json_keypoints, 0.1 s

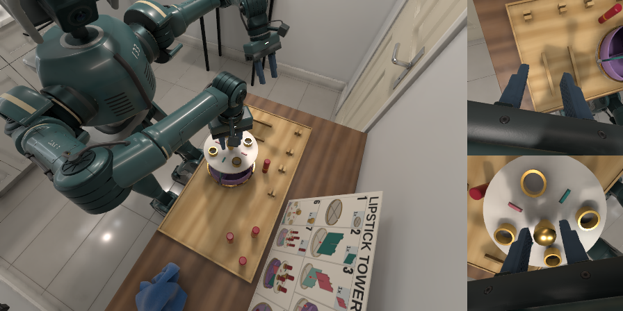R 430 16 165, 0 0 -100, -70 -71 0, 37. L 437 281 211, 42 -21 -88, -45 -89 0, 42. Base. Camera 598 -297 701, -23 45 -86, 89 45 0
{"right": {"points": [430.0, 15.4, 285.1, 450.0, 36.2, 165.1, 409.8, -4.8, 165.1]}, "left": {"points": [386.2, 306.3, 317.3, 422.8, 253.1, 211.5, 450.6, 308.7, 211.4]}, "base": [0.0, 0.0, 0.000]}

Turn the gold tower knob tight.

{"right": {"points": [429.9, 15.5, 284.9, 438.0, 43.1, 164.9, 421.3, -11.8, 164.9]}, "base": [-0.2, 0.1, 0.000]}
